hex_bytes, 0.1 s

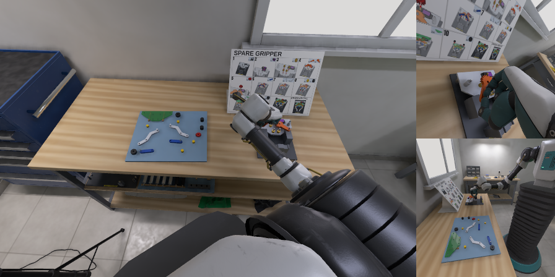R 240 595 513, 10 99 3, 75 -9 66, 0, tips 18 37 106, 19 53 108, 7 45 63, -10 43 56, -22 42 51. Base. Head -31 53. Camera 1494, 0 80 59, 100 0 0

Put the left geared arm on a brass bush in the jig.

80282F83A7FE7ED859FF4800800800800800800800800800800800800800800800800800800800800
